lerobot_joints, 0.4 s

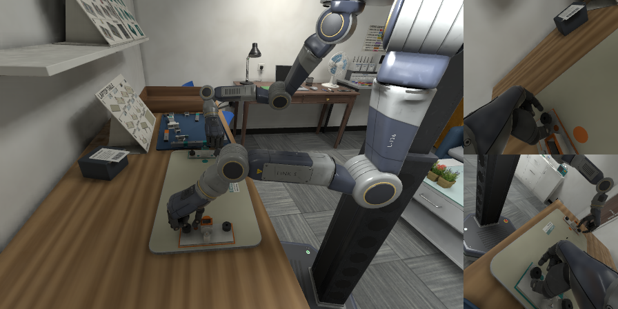R joints 32 35 -38 54 54 -98 -115, 451 -205 845, 1 0 -100, -41 91 -1, 18, tips 15 24 125, 15 70 126, 6 43 74, -10 40 66, -22 39 60. L joints 60 -2 -57 92 -5 -54 6, 472 218 847, 0 -1 -100, -99 -15 0, 17, tips 16 -25 124, 15 -70 125, 7 -44 75, -10 -40 66, -21 -39 59. Torso joints 709. Base. Camera 339 600 1298, 5 -86 -51, -99 -9 5
{"right_j1.pos": 31.5, "right_j2.pos": 34.5, "right_j3.pos": -38.4, "right_j4.pos": 54.0, "right_j5.pos": 54.1, "right_j6.pos": -98.4, "right_j7.pos": -114.7, "right_grip.pos": 19, "right_thumb_x.pos": 15.0, "right_thumb_y.pos": 23.6, "right_thumb_z.pos": 124.9, "right_index_x.pos": 15.4, "right_index_y.pos": 69.9, "right_index_z.pos": 125.8, "right_middle_x.pos": 6.3, "right_middle_y.pos": 43.1, "right_middle_z.pos": 74.0, "right_ring_x.pos": -10.2, "right_ring_y.pos": 40.2, "right_ring_z.pos": 66.0, "right_little_x.pos": -21.6, "right_little_y.pos": 38.7, "right_little_z.pos": 60.0, "left_j1.pos": 60.1, "left_j2.pos": -1.5, "left_j3.pos": -56.9, "left_j4.pos": 91.8, "left_j5.pos": -4.6, "left_j6.pos": -53.9, "left_j7.pos": 6.5, "left_grip.pos": 18, "left_thumb_x.pos": 15.5, "left_thumb_y.pos": -24.6, "left_thumb_z.pos": 124.0, "left_index_x.pos": 15.3, "left_index_y.pos": -69.6, "left_index_z.pos": 125.3, "left_middle_x.pos": 6.6, "left_middle_y.pos": -43.7, "left_middle_z.pos": 74.5, "left_ring_x.pos": -9.7, "left_ring_y.pos": -40.1, "left_ring_z.pos": 65.7, "left_little_x.pos": -21.0, "left_little_y.pos": -39.3, "left_little_z.pos": 59.4, "t1.pos": 708.7, "forward.pos": 0.0, "left.pos": 0.0, "turn_left.pos": 0.0}

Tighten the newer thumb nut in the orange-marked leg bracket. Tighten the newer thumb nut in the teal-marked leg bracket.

{"right_j1.pos": 21.0, "right_j2.pos": 44.4, "right_j3.pos": -45.9, "right_j4.pos": 38.3, "right_j5.pos": 54.0, "right_j6.pos": -104.1, "right_j7.pos": -141.4, "right_grip.pos": 18, "right_thumb_x.pos": 14.8, "right_thumb_y.pos": 23.6, "right_thumb_z.pos": 124.9, "right_index_x.pos": 15.3, "right_index_y.pos": 69.5, "right_index_z.pos": 125.8, "right_middle_x.pos": 6.3, "right_middle_y.pos": 43.2, "right_middle_z.pos": 74.3, "right_ring_x.pos": -10.2, "right_ring_y.pos": 40.2, "right_ring_z.pos": 65.6, "right_little_x.pos": -21.3, "right_little_y.pos": 38.6, "right_little_z.pos": 60.1, "left_j1.pos": 48.9, "left_j2.pos": 8.1, "left_j3.pos": -67.1, "left_j4.pos": 85.4, "left_j5.pos": -25.6, "left_j6.pos": -70.9, "left_j7.pos": 65.9, "left_grip.pos": 18, "left_thumb_x.pos": 15.5, "left_thumb_y.pos": -23.8, "left_thumb_z.pos": 124.0, "left_index_x.pos": 15.3, "left_index_y.pos": -69.3, "left_index_z.pos": 125.3, "left_middle_x.pos": 6.5, "left_middle_y.pos": -43.8, "left_middle_z.pos": 74.7, "left_ring_x.pos": -9.8, "left_ring_y.pos": -40.0, "left_ring_z.pos": 65.3, "left_little_x.pos": -21.6, "left_little_y.pos": -39.3, "left_little_z.pos": 59.5, "t1.pos": 709.7, "forward.pos": -0.1, "left.pos": 0.2, "turn_left.pos": 0.0}
